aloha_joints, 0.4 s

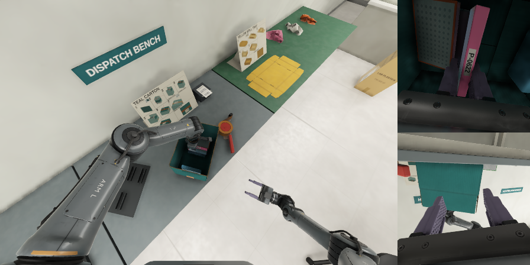R joints 1 45 -66 48 24 76 27, 281 -304 40, 41 91 -7, -89 38 -25, 64. L joints 76 -3 -126 55 -53 8 -131, 519 28 98, -1 0 -100, -96 27 1, 22. Torso joints 673. Base. Head 0 64. Camera 223 0 915, 44 0 -90, 0 -100 0
[1.334, -0.051, -2.206, 0.954, -0.926, 0.145, -2.291, 0.23, 0.023, 0.777, -1.159, 0.845, 0.414, 1.331, 0.463, 0.68, 0.673, 0.000, 0.000, 0.000, -0.001, 1.120]

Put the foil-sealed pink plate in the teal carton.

[1.390, 0.001, -2.178, 1.079, -0.949, 0.103, -2.248, 0.22, 0.024, 0.785, -1.161, 0.859, 0.416, 1.324, 0.465, 0.68, 0.671, 0.000, 0.000, 0.000, -0.001, 1.120]
